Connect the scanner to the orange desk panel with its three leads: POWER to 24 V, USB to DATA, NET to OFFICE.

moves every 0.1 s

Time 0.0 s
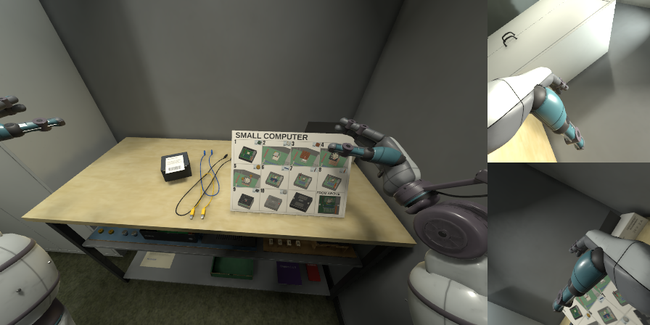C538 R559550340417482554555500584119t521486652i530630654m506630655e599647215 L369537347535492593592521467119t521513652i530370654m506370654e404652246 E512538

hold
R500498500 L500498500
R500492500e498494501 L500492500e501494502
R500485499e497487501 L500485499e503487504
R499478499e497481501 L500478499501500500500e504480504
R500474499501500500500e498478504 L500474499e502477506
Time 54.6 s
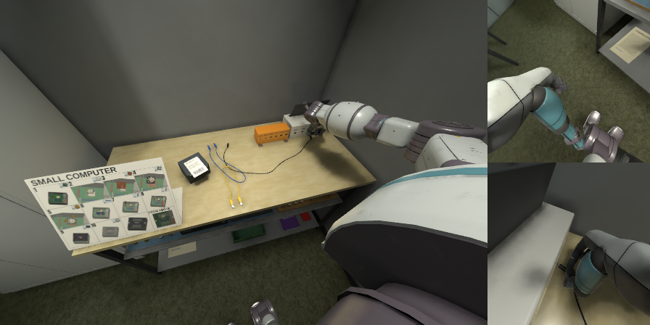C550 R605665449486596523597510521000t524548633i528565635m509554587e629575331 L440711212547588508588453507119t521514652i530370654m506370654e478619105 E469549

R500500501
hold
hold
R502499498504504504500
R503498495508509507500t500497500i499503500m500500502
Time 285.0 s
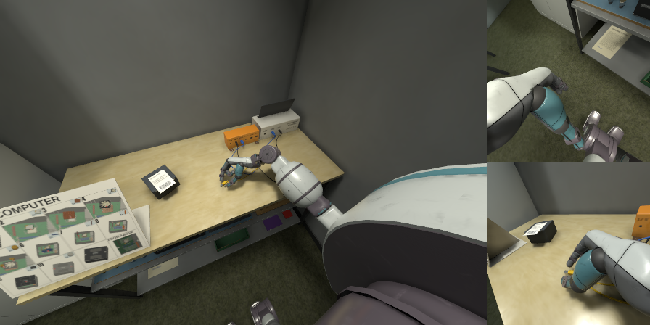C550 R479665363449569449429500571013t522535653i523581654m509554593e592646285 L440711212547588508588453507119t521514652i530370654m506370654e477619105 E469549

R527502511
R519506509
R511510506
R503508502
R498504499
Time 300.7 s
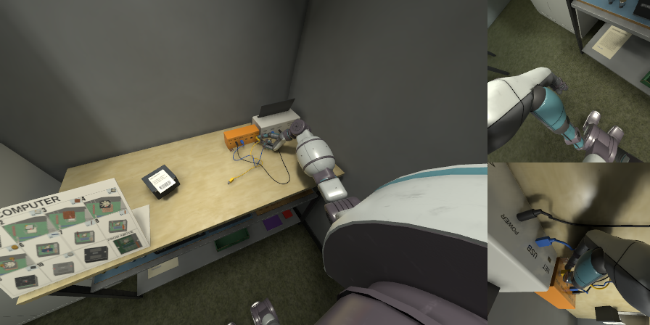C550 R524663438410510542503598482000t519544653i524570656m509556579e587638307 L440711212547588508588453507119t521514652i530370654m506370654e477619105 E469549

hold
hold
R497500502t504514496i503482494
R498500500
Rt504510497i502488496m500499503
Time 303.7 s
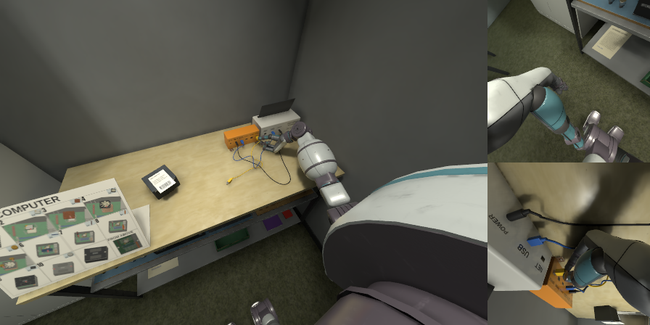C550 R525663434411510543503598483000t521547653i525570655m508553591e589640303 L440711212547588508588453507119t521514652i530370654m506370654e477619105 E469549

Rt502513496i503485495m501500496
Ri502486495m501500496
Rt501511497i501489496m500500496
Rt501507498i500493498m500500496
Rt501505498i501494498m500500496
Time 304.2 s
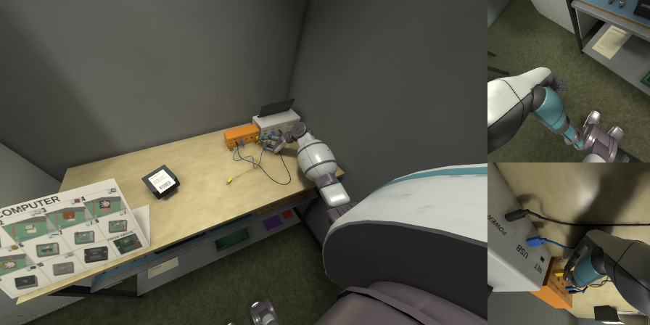C550 R525663434411510544502598483000t521547653i525568655m509553584e589640302 L440711212547588508588453507119t521514652i530370654m506370654e477619105 E469549

Ri501494498
Rm500501498
R500499501t501508498i501492498m500501498
R499499502499500499500
R499498503498500499500i501492497m500501498
R498498504498500499500t502511497i502490496m500502498
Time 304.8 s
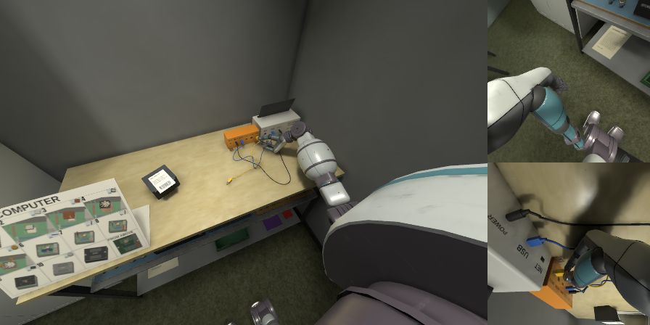C550 R525663434411511543503598482000t520546653i525568655m509554580e589639303 L440711212547588508588453507119t521514652i530370654m506370654e477619105 E469549

R498499504t502509498i501491497m500501499
Rt502505499i501493498m500500502
Rt502505499m500499505
Rm500499506
hold
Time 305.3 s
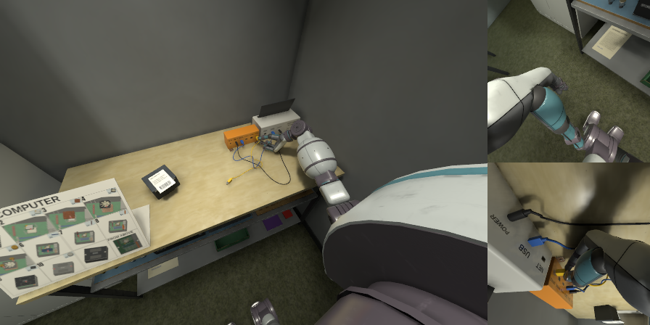C550 R525663435411512543504598480000t520547653i524569655m509555583e589639304 L440711212547588508588453506119t521514652i530370654m506370654e477619105 E469549

Rm500500503
R498500504499500500500m500500502
R497500505
R497499506499500500500
R496499506
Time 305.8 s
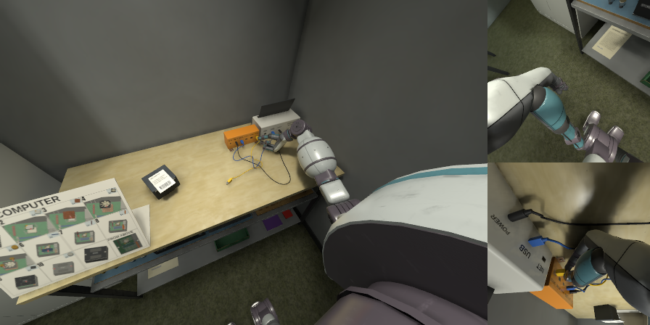C550 R525663435411513543504598479000t519548653i524569655m509554586e589638305 L440711212547588508588453506119t521514652i530370654m506370654e477619105 E469549

hold
hold
R497500505500501500500
hold
hold
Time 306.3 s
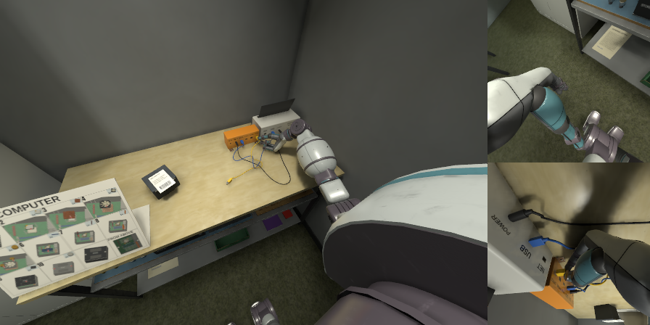C550 R525663436411514543504597478000t519548653i524569655m509554586e588638306 L440711212547588508588453506119t521514652i530370654m506370654e477619105 E469549

R496499507500500500500
R496499508
R496498509500500500500
R495498509500500500500
hold
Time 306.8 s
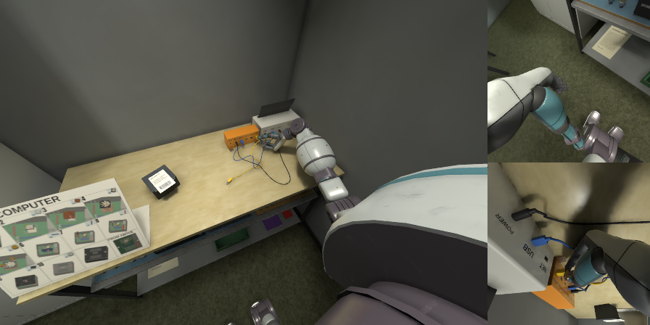C550 R524663437411514542505597477000t519549653i524570656m509554586e588637308 L440711212547588508588453506119t521514652i530370654m506370654e477619105 E469549

hold
hold
R496500506
R495500508501500500500
R495500509502499501500
R495500509
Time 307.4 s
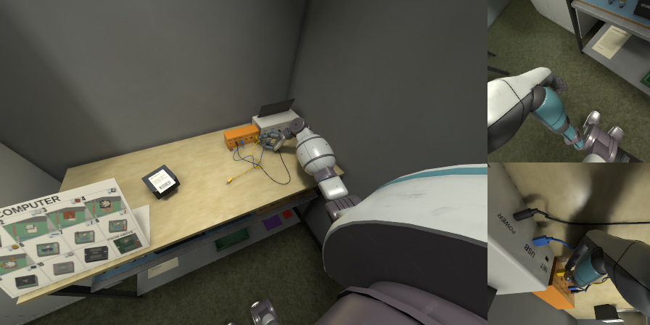C550 R524663437410515542505597477000t519549652i524570656m509554586e588637308 L439711212547588508588453506119t521514652i530370654m506370654e477619105 E469549

R494501509
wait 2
R494500508
hold
R494499508
R493499510500501499500
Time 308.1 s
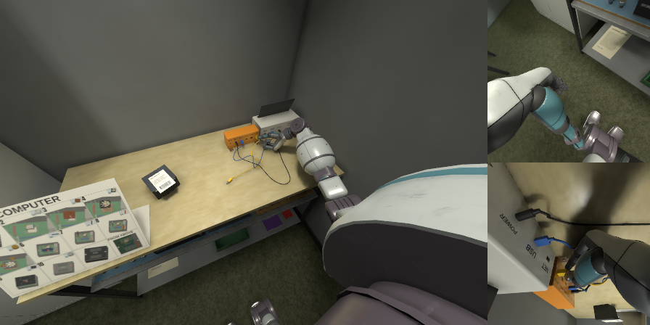C550 R524663438410513541504597478000t517549652i524572656m509554586e587637309 L439711212547588508588453506119t521514652i530370654m506370654e477619105 E469549

R493499510
R493499509
R493500508500500500500t507505499i502486496
hold
Rt504510497i502484495m500500498
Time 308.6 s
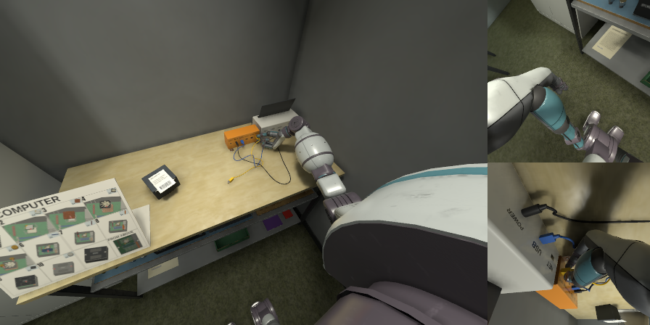C550 R523663439410514541505597478000t518546653i524573656m509554586e587636310 L440711212547588508588453507119t521514652i530370654m506370654e477619105 E469549

R498499501
Rt504512497i503483495m500500497
R498499503t504513496i503482494
R498499504
R497499504t505515495i503480493m500501498
R497500505
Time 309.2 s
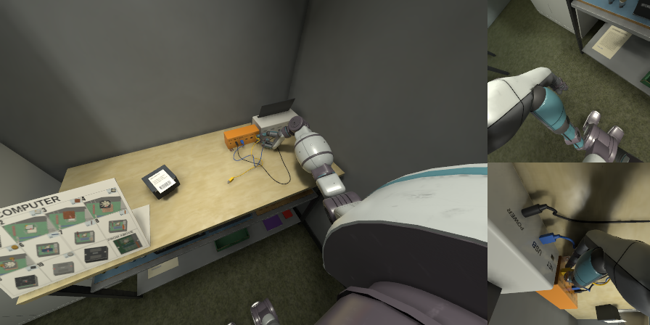C550 R523663440410515541505597478000t518547653i524572656m509555583e586636311 L440711212547588508588453507119t521514652i530370654m506370654e477619105 E469549

R497500505t505516495i504478493m500501498
Rt505517494i504477492m500500498
R497500504500501500500t506518494
Rt506519494i504476491m500500498
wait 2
R498500502
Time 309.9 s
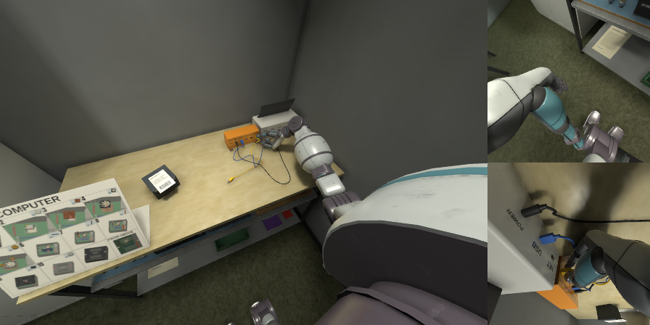C550 R523663440410515542505597477000t517547653i525572656m509556579e586636311 L440711212547588508588453506119t521514652i530370654m506370654e477619105 E469549

R499500500
R499500499
hold
R499500500t504512496i501484494m500500503
Rt503498499i499499497m500499508
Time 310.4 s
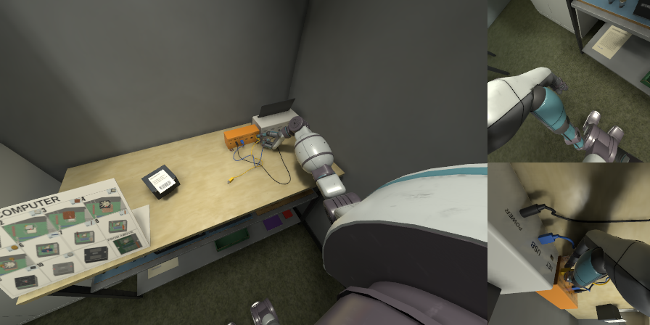C550 R523663439410515542505597477000t518547653i525572656m509555580e586636310 L440711212547588508588453507119t521514652i530370654m506370654e477619105 E469549

Rt503489500i498508498m500500510
Rt503488501i498510499
Rt502488501i498510500m500500503
Rt501495500i499508500m499500503
Rt501498500
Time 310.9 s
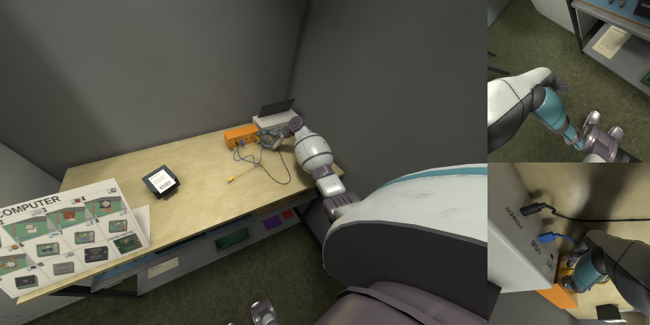C550 R523662440410514542505597478013t521534653i523581654m509555590e586636310 L440711212547588508588453507119t521514652i530370654m506370654e477619105 E469549

R503500499i499505500
R514494492500500499500m500499502
R524486486501500497500
R524478484504500492500t500501500
R515473488506500488500i500498500
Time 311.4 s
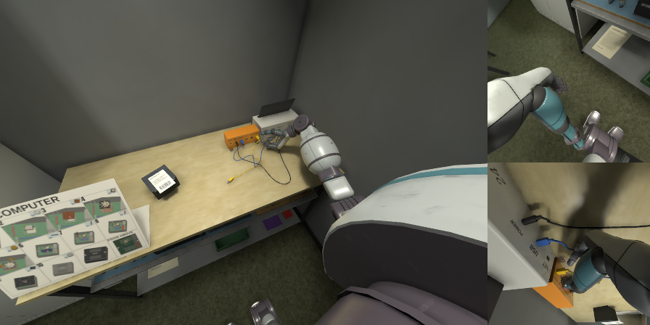C550 R529659436411517542508597479016t522534653i523585654m508554593e594636306 L440711212547588508588453507119t521514652i530370654m506370654e478619105 E469549

R508473491506500485500i501496500
R505473492506500484500
R505474493506500484500i500498500
R505475492506500485500
R505479494505500487500
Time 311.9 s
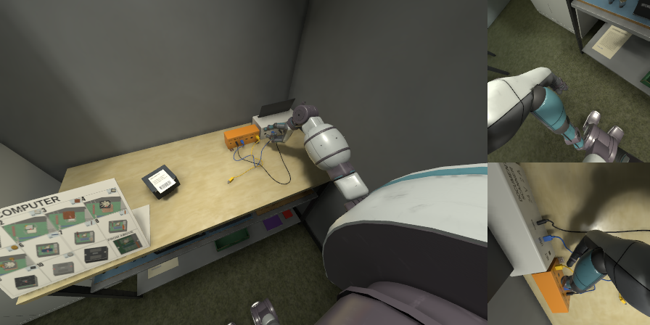C550 R533645431419537546536593490013t522535653i523582655m508554593e603631306 L440711212547588508588453507119t521514652i530370654m506370654e477619105 E469549

R503484495504499490500
R501492498
hold
R500500500500500500500
hold
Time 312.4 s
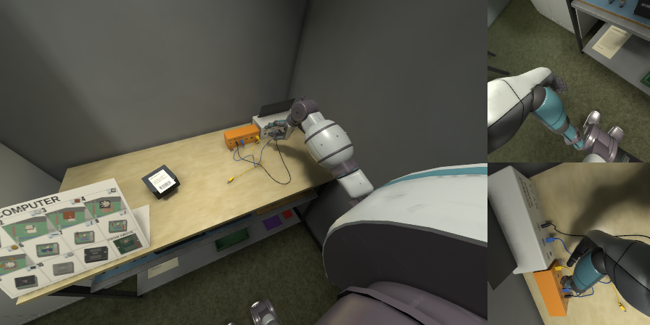C550 R534641429422542547545589493013t522535653i523582655m508554593e606628307 L440711212547588508588453507119t521514652i530370654m506370654e477619105 E469549

hold
R498500497502496500500
R495501494504491500500
R492502490506486500500
R490503488508483500500
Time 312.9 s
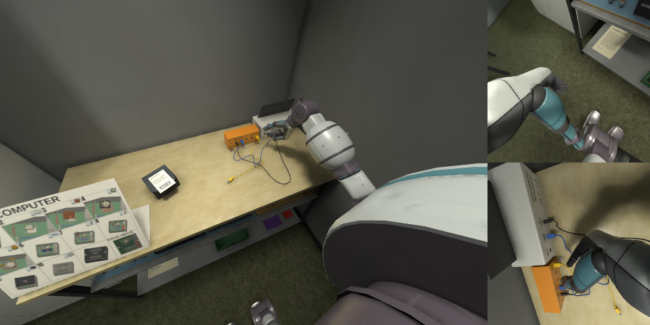C550 R532641427418540540545589503013t522535653i523582655m508554593e608628305 L440711212547588508588453507119t521514652i530370654m506370654e477619105 E469549

R488504487509482500500
R488504487509481501500
R487505487509481501500
R488506487509481500500
R487507487508482500500
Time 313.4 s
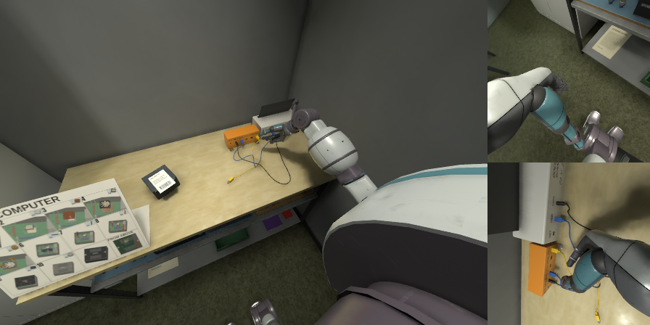C550 R525643419408536517540587530013t522535653i523582655m508554593e612628301 L440711212547588508588453507119t521514652i530370654m506370654e477619105 E469549

R487506487508482500500
R486505487509481501500
R486505486509481501500
R486506486509481500500
R486505486509482500500
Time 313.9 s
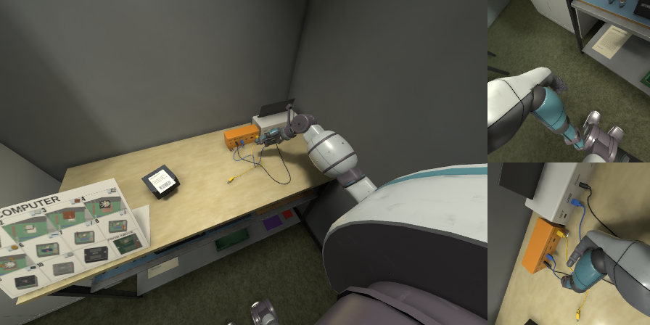C550 R518646412407535492526580554013t522535653i523582655m508554593e613628300 L440711212547588508588453507119t521514652i530370654m506370654e477619105 E469549

R486505486508482500500
R486506486508481501500
R486505486509481501500
R485506486509481500500
R485504486509482500500
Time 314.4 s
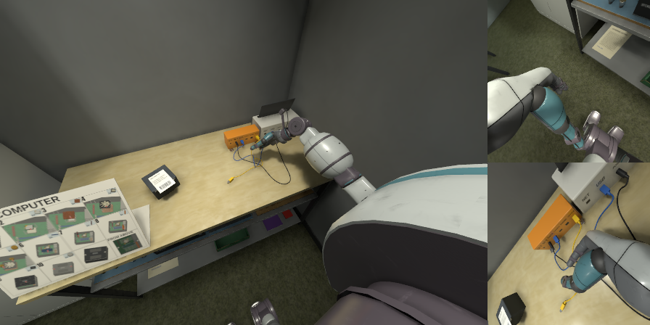C550 R511649403413538468505571570013t522535653i523582655m508554593e612628302 L440711212547588508588453507119t521514652i530370654m506370654e477619105 E469549

R485505486508482500500
R485505485508482500500
R485504485509481500500
R485504484509481501500
R485505484509481501500
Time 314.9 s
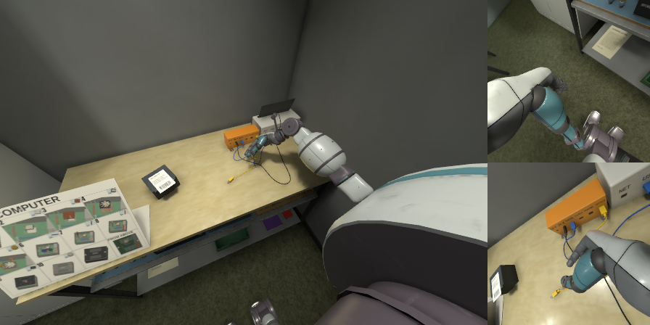C550 R505652396425544450484561578013t522535653i523582655m508554593e609627305 L440711212547588508588453507119t521514652i530370654m506370654e477619105 E469549

R484505484509482500500
R484504484509482500500
R485504483508481500500
R485504484508481500500
R485504484509482500500
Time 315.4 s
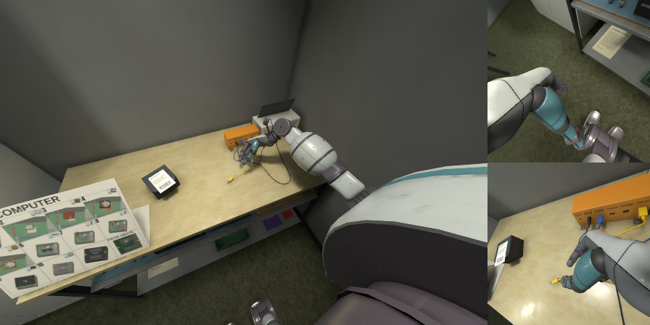C550 R497655386446553435455548576013t522535653i523582655m508554593e605627309 L440711212547588508588453507119t521514652i530370654m506370654e477619105 E469549

R484505482509482500500
R484504481509481500500
R484504482508482500500
R488505487507485501500
R492505491505489500500
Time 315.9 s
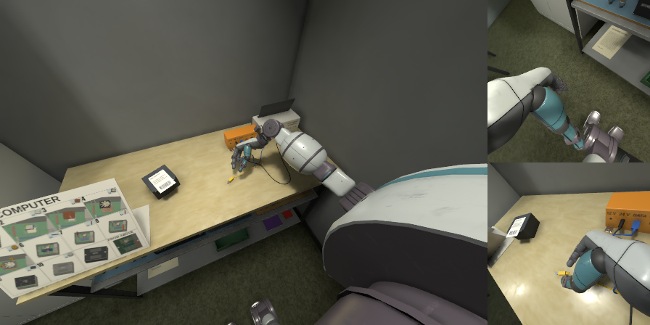C550 R491657378465563430435538566013t522535653i523582655m508554593e600628313 L440711212547588508588453507119t521514652i530370654m506370654e477619105 E469549

R497503496503494500500
hold
hold
hold
R498505499504499506500
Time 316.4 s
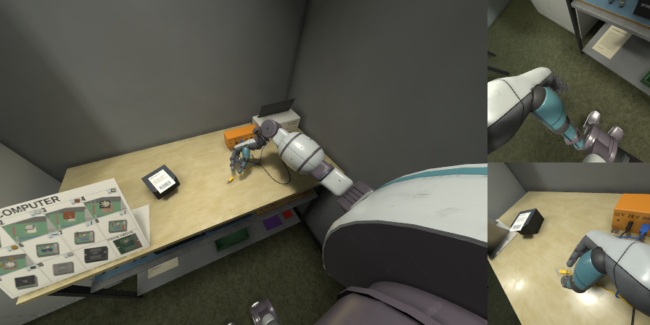C550 R490658376470565430430535562013t522535653i523582655m508554593e599628314 L440711212547588508588453507119t521514652i530370654m506370654e477619105 E469549

R496510497509498511500
R495514495511497514500
R495513495512498514500
R494517494511498513500
R494519493510498511500
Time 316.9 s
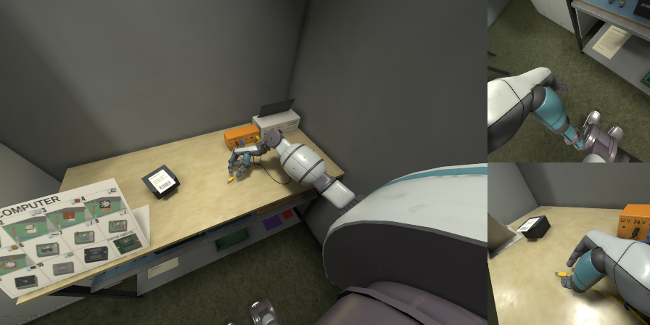C550 R488664375460569440423511563013t522535653i523582655m508554593e599635303 L440711212547588508588453507119t521514652i530370654m506370654e477619105 E469549

R494519494506499507500
R495516495
R496509497500500501500
R499504498
Rt498500500
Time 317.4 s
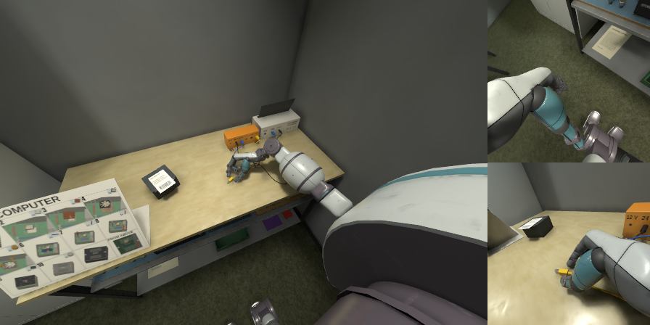C550 R485670373455569444422500562013t523535653i523582655m508554593e597638299 L440711212547588508588453507119t521514652i530370654m506370654e477619105 E469549

hold
Rt497499500
R499502499t496499500
R499501498
R500501498t497501500i500498500
R500501498t499503500i501496500
Ri500496500
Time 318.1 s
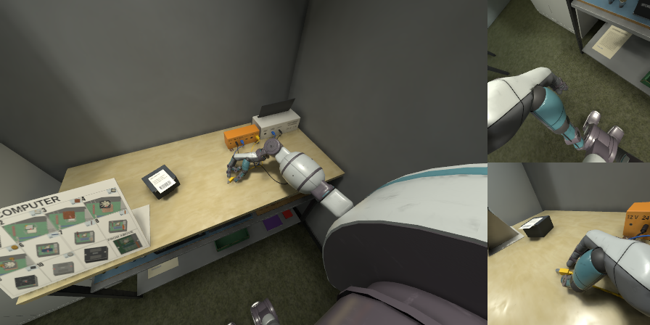C550 R485670372455569444422500562010t522537653i523581655m508554593e598638298 L440711212547588508588453507119t521514652i530370654m506370654e477619105 E469549

Rt499503500i500496500
Rt499503500i500496500
Rt499503500i501496500
Rt499504500i501496500
Ri500496500
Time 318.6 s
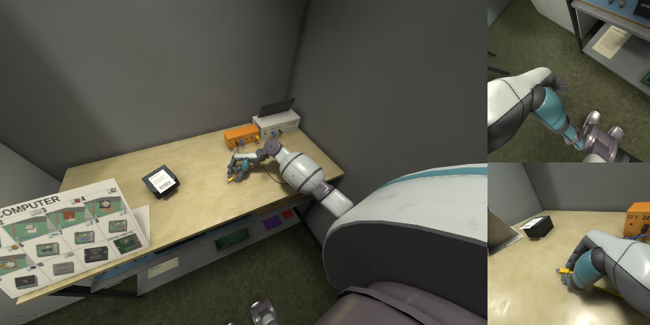C550 R485670372455569444422500563004t523540653i524574655m508554593e598638298 L440711212547588508588453507119t521514652i530370654m506370654e477619105 E469549

Rt498504500i500496500
Rt498504500i500496500
Rt498505500i500499500
Rt499503499i501497499
Rt499507497i501493497m500500497
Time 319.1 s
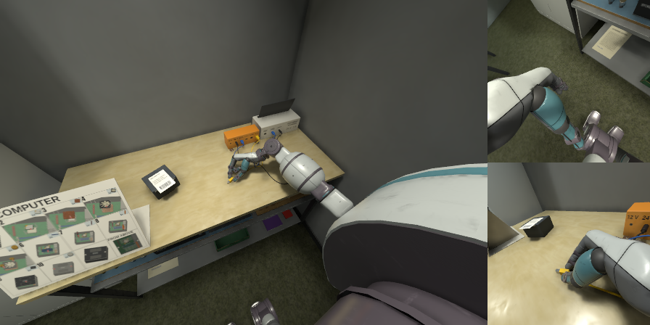C550 R485670372455569444422500563001t523542654i524572655m508554593e598638298 L440711212547588508588453507119t521514652i530370654m506370654e477619105 E469549

Rt499511496i502488496m500499496
hold
Rm500500496
R500499500m500500496
R501496501m500500496
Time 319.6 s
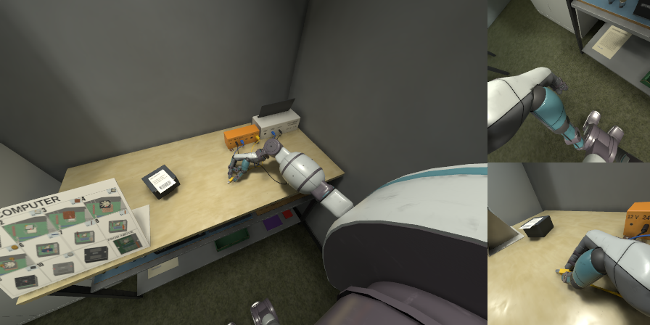C550 R485670372455569444422500563000t523543653i524570654m508554587e598638298 L440711212547588508588453507119t521514652i530370654m506370654e477619105 E469549

R502491502t500509497i501492497m500500496
R502486502t501505499i501496499m500500496
R502481503t501504499i500497499m500500496
R503475504m500501497
R503477504
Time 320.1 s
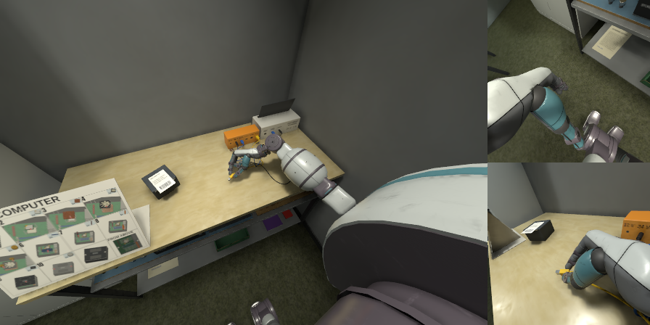C550 R486664373455570444422500563000t522543653i524571655m508554582e600636300 L440711212547588508588453507119t521514652i530370654m506370654e477619105 E469549

R502487502m500501500
hold
hold
R504498503496503500500
R510496507492506501500t502505499i501495499
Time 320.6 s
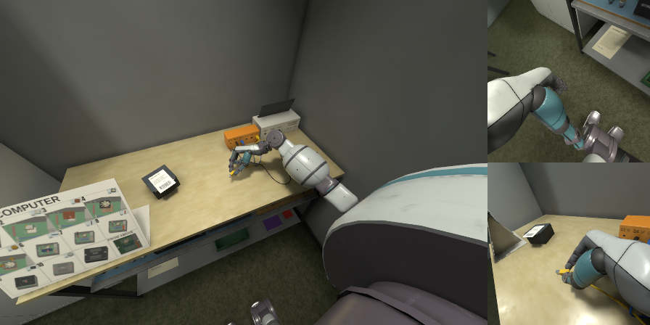C550 R488659374454568443424502564000t522543653i524571655m509555581e601635301 L440711212547588508588453507119t521514652i530370654m506370654e478619105 E469549

R518498513489510501500
R523501518487512501500
R524502521485513501500
R522500521485513501500
R519500521485513501500
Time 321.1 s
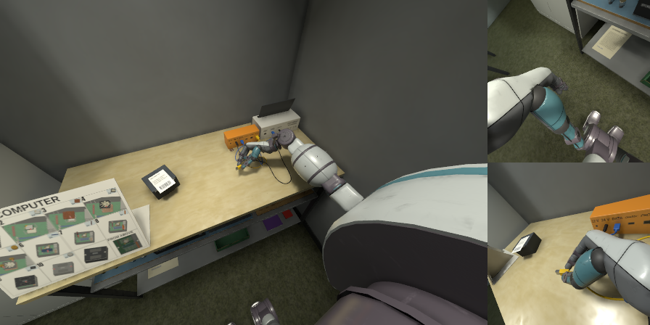C550 R497658383442554440436516576000t523543653i524571655m509555581e604634300 L440711212547588508588453507119t521514652i530370654m506370654e477619105 E469549

R518499520485513501500
R517499520485513501500
R517499520485513501500
R516500520485513501500
R516500519485513501500
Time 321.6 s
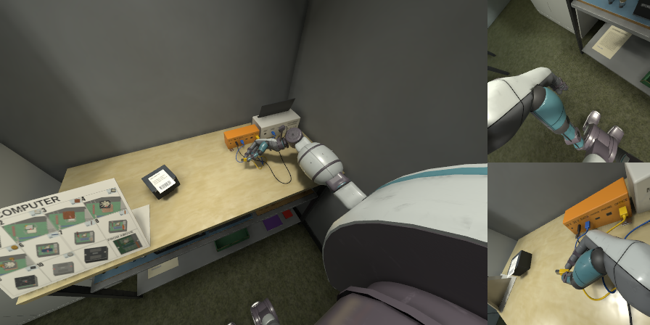C550 R505656393427537442454536581000t523543653i524571655m509555581e605633300 L440711212547588508588453507119t521514652i530370654m506370654e477619105 E469549

R515500518485513500500
R515500518485513500500t499506498i501494498
R515499518485513501500
R515499517485513501500
R514500516485513501500
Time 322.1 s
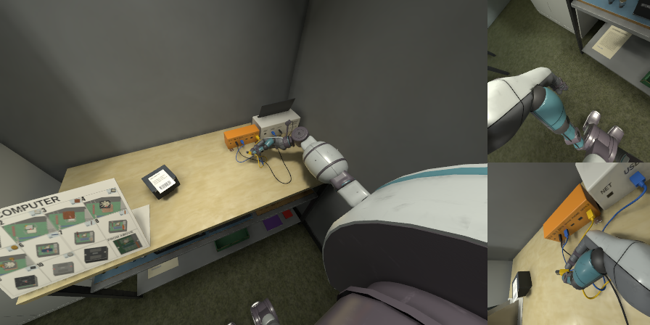C550 R512655403414520454473558577000t522543653i525571655m509555581e607631301 L440711212547588508588453507119t521514652i530370654m506370654e477619105 E469549

R514499516485513500500
R514500516485513500500
R514499516485513501500m500500499
R514500515485513501500t501508498i501492497
R514500514485513501500t500506499i500493498
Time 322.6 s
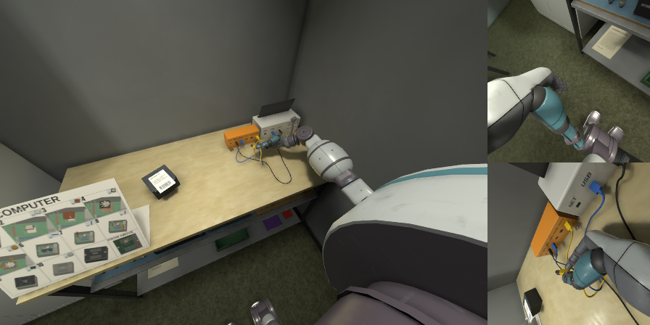C550 R519654412405509471488577563000t522543653i525571655m509555581e610629301 L440711212547588508588453507119t521514652i530370654m506370654e477619105 E469549

R513499514485513500500i500494499
R513500513485513500500i501494498
R513500513485513500500
R513501512485513500500t501508498i501492497m500501499
R513501512485513500500t501506498i501494498
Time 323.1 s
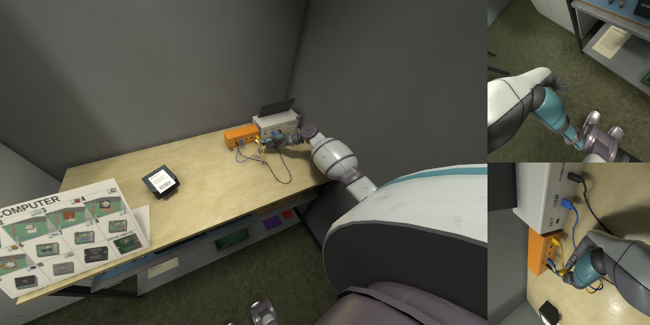C550 R525654420400503492499591542000t521543653i524571655m509555580e613627302 L440711212547588508588453507119t521514652i530370654m506370654e477619105 E469549

R513500512485513501500t501507498
R512501512485513501500t501506498
R512501512485513500500m500500501
R513502512485513500500
R513503512485513500500
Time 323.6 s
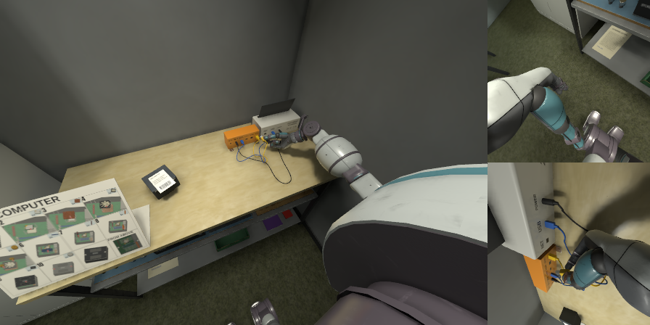C550 R532655427401502514505599516000t521543653i524571655m509556580e616624303 L440711212547588508588453507119t521514652i530370654m506370654e477619105 E469549

R514506512485512501500
R515507513485512501500
R517510514485513500500m500500499
R517512515485513500500t501507498i501493498
R512511513488511500500t501509498i501492498
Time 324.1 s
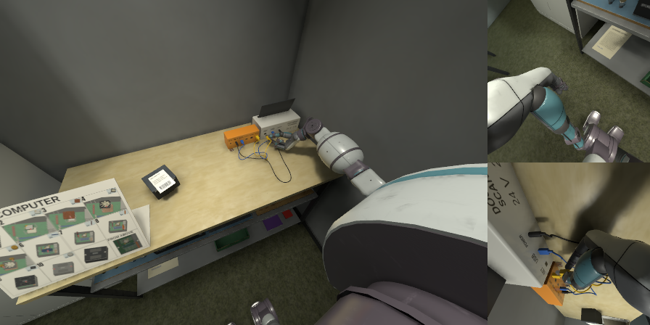C550 R540660434406507534504599489000t521543653i524571655m509556580e616621306 L440711212547588508588453507119t521514652i530370654m506370654e477619105 E469549

R506509509491508500500t502510497i502491497
R501505504495504500500t501508498i501492498m500500499
R500502502t501505499i501494498
Rm500499500
Rm500500501
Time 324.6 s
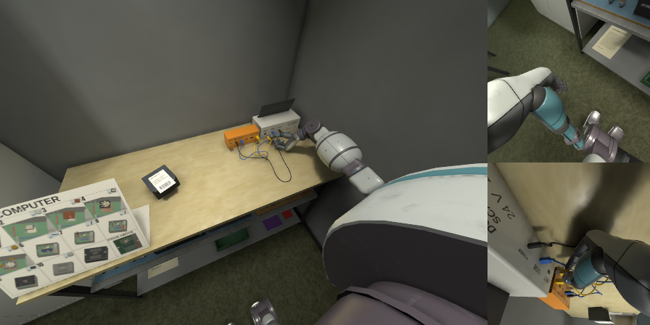C550 R541662436408509539503599483000t521543653i524571655m509555579e615621308 L440711212547588508588453507119t521514652i530370654m506370654e477619105 E469549

hold
R499500502
R497501506499500500500
R495502509498500500500
R494503511497500500500
